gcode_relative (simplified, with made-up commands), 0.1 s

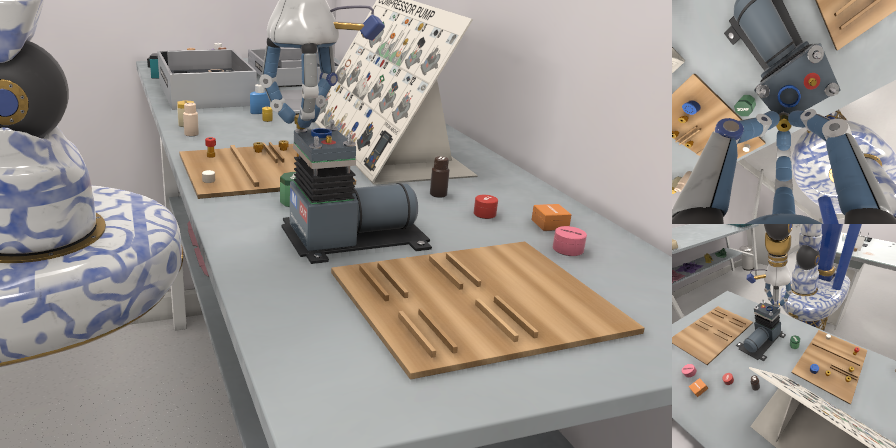R 396 50 168, 0 -1 -100, -89 -46 0, 15, tips 0 -15 147, 13 7 147, -14 8 147. Base. Camera 167 -825 406, 28 87 -40, 96 -29 3

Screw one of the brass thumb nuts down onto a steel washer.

G91 G1 X0.0 Y0.0 Z0.0 A0.0 B0.0 C7.8 S17.7
M100 (index) 1.5 0.5 -0.7
M100 (middle) -1.7 0.3 -0.5
